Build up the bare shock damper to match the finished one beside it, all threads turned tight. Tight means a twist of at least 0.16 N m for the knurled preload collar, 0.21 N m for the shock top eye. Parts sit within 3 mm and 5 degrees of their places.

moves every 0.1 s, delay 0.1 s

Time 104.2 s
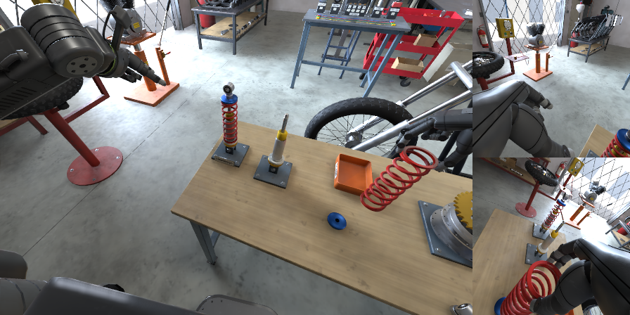C549 R587565313490599490431500573051t513507605i521572605m505571606r491536547l482535543e630553238 L451553361554573543562500422043t513500604i513425607m505464562r492466555l482467550e385547280

R463468533501494500500e487472546 Li500497498
R465465531501496500500e484467543 Li500496498
R466463531500497500500e481463540 Li500496498
R466463532e478459536 Li500496498
R466463532e475456532 Li500496498
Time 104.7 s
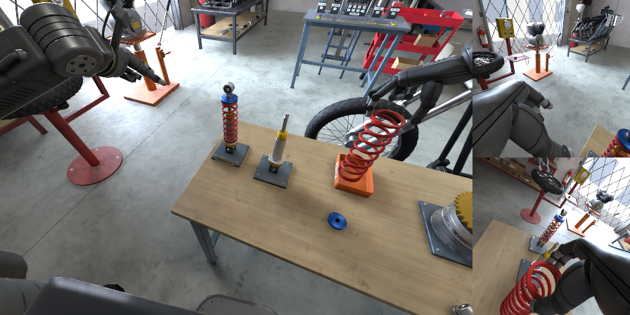C549 R574553325490599489427500568051t513507605i521572605m505571606r491536547l482535543e625543253 L451553361554573543562500422043t513500604i513425607m505464562r492466555l482467550e385547280

R467465533501501500500e471455530 Li500496498
R467466535501503500500e467454527 Li500497498
R467467536502504500500e463455526 Li500497498
R467469537502504501500e458455526 Li500497498
R467472538501504501500e454460524 Li500496498
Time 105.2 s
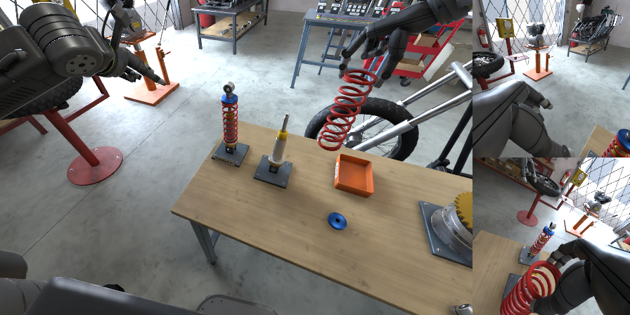C549 R558539341490599489428501570051t513507605i521572605m505571606r491536547l482535543e609520267 L451552361554573543562500422043t513500604i513425607m505464562r492466555l482467550e385547280

R466475539501505501500e448464526 Li500496498
R465479540e443470528 Li500496498
R465483540502504500500e440478529 Li500496498
R468488537e444490529 Li500496498
R472494531t500512499 Li500496498
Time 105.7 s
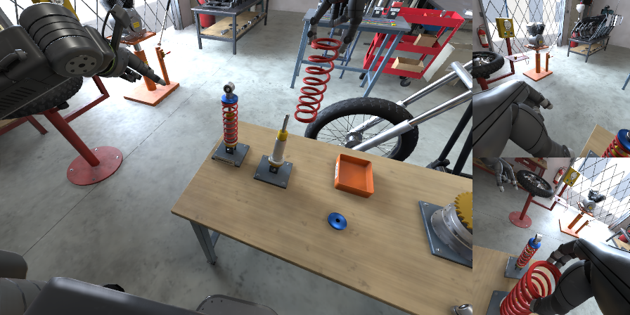C549 R544531358490599490432501573051t513507605i521572605m505571606r491536547l482535543e587508278 L451553361554573542562500422043t513500604i513425607m505464562r492466555l482467550e385547279

R480502522 Li500497498
R488507513501501501500 Li500497498
R495507505 Li500497498
Li500496498
Li500496498
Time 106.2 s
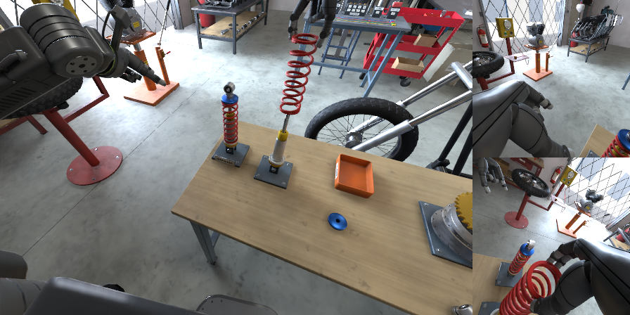C549 R538533364490599491433500574051t513507605i521572605m505571606r491536547l482535543e579510283 L451553361554573542562500422043t513500604i513425607m505464562r492466555l482467550e385547279

Li500496498
Li500496498
Li500497498
Li500497498
R502498497 Li500497498
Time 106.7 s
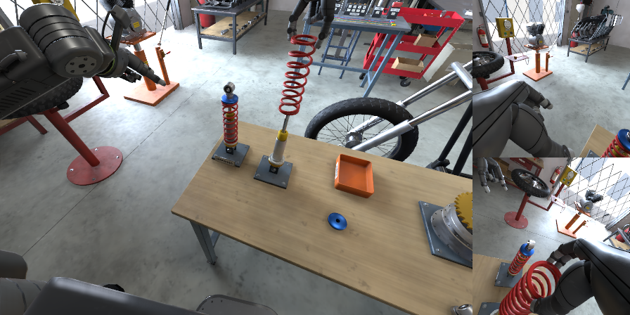C549 R538533364489599491433500574051t513507605i521571605m505571606r491536547l482535543e579510283 L451553361554573542562500421043t513500604i513425607m505464562r492466555l482467550e385547279

R503498496 Li500496498
Li500496498
Li500496498
Li500496498
Li500496498
